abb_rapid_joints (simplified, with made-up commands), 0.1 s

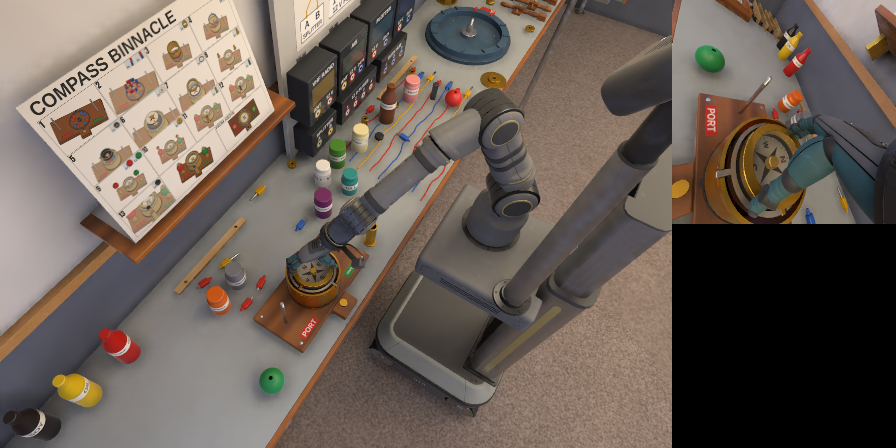R joints -34 20 20 111 -40 20 44, 362 369 118, -3 -4 -100, 76 65 -5, 81, tips 12 -11 103, 17 93 102, 3 92 105. Torso joints 528. Base. Camera 66 742 1069, 29 -45 -85, -83 -56 1
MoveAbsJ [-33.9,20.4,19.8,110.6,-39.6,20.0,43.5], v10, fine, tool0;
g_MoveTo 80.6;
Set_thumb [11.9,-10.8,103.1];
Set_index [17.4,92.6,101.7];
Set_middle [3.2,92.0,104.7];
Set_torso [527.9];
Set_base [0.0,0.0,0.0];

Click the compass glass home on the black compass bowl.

MoveAbsJ [-33.9,20.5,19.8,110.6,-39.6,19.9,43.5], v10, fine, tool0;
Set_thumb [11.9,-12.0,102.5];
Set_index [17.5,94.2,101.1];
Set_middle [3.2,93.1,104.1];
